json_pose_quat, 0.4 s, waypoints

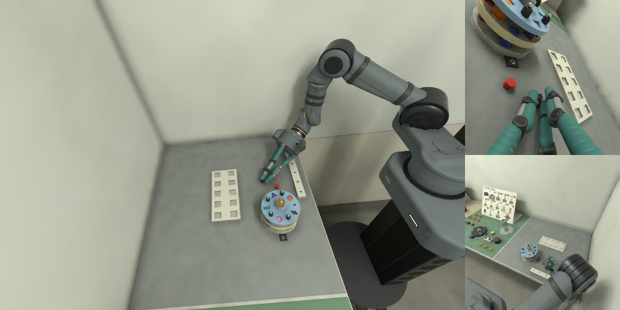R 512 -148 23, 68 59 -43, 33 28 90, 16. Base. Camera 597 338 711, 3 -67 -74, -100 5 -9
{"arm": {"position": [0.512, -0.148, 0.023], "rotation": [0.220, 0.351, 0.771, 0.484], "gripper": 0.016}, "base": [0.000, 0.000, 0.000]}

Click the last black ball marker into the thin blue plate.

{"arm": {"position": [0.514, -0.146, 0.034], "rotation": [0.167, 0.378, 0.831, 0.372], "gripper": 0.009}}
